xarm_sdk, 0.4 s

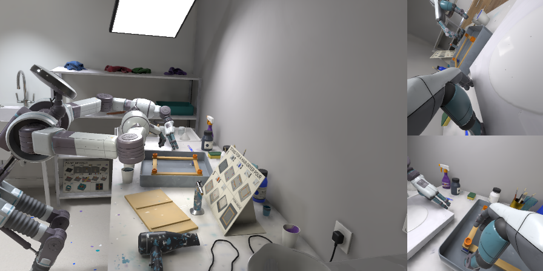R 688 92 952, 2 34 -94, 100 -3 1, 80, tips 21 8 153, 30 108 154, 5 108 154. L 893 381 848, 42 -10 -90, 16 99 -3, 119, tips 21 14 152, 30 -130 154, 6 -130 154. Base. Camera 422 -1787 1560, 29 92 -27, 96 -28 8
right.set_servo_cartesian([688.0, 91.6, 951.6, 179.5, -20.0, 88.7])
right.set_gripper_position(568)
right.move_thumb(21.1, 8.1, 153.1)
right.move_index(30.3, 107.8, 154.3)
right.move_middle(5.4, 108.2, 154.2)
left.set_servo_cartesian([893.0, 381.3, 847.7, -178.2, 25.3, 171.3])
left.set_gripper_position(850)
left.move_thumb(20.9, 13.9, 151.8)
left.move_index(29.6, -129.8, 153.5)
left.move_middle(5.8, -130.2, 154.5)
base.move(0.0, 0.0, 0.0)

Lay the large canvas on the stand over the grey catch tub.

right.set_servo_cartesian([687.7, 91.7, 951.8, 179.4, -19.9, 88.7])
right.set_gripper_position(569)
right.move_thumb(21.2, 8.1, 153.1)
right.move_index(30.3, 107.3, 154.3)
right.move_middle(5.4, 107.5, 154.2)
left.set_servo_cartesian([854.4, 385.6, 845.5, -177.8, 25.2, 170.8])
left.move_thumb(24.9, 14.5, 151.8)
left.move_index(32.4, -130.0, 153.4)
left.move_middle(5.7, -130.1, 154.5)
base.move(0.0, 0.1, 0.0)
